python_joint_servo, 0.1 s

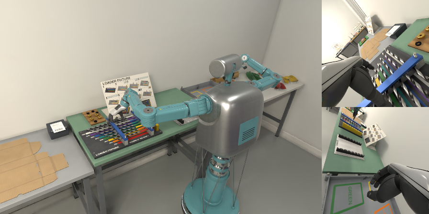R joints 108 95 -77 109 115 -78 -29, 399 -419 227, 1 0 -100, 71 71 1, 19, tips 15 30 125, 24 63 125, 7 64 126. L joints 74 78 -64 93 48 -100 99, 454 599 101, 0 2 -100, -1 -100 -2, 71, tips 15 12 123, 15 -106 124, 6 -44 75. Torso joints 271. Base. Camera -728 1110 970, 69 -52 -50, -57 -82 5
right.servo_j([1.888, 1.656, -1.350, 1.897, 1.999, -1.361, -0.500])
right.gripper.move(0.019)
right.move_thumb(0.015, 0.030, 0.125)
right.move_index(0.024, 0.063, 0.125)
right.move_middle(0.007, 0.064, 0.126)
left.servo_j([1.292, 1.361, -1.113, 1.623, 0.832, -1.742, 1.730])
left.gripper.move(0.071)
left.move_thumb(0.015, 0.012, 0.123)
left.move_index(0.015, -0.106, 0.124)
left.move_middle(0.006, -0.044, 0.075)
torso.move(0.271)
base.move(0.000, 0.000, 0.000)

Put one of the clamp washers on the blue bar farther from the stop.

right.servo_j([1.889, 1.653, -1.348, 1.901, 1.996, -1.362, -0.493])
right.move_thumb(0.015, 0.029, 0.125)
left.servo_j([1.290, 1.361, -1.114, 1.617, 0.832, -1.736, 1.727])
left.gripper.move(0.072)
left.move_middle(0.006, -0.043, 0.074)
base.move(0.002, 0.006, 0.000)
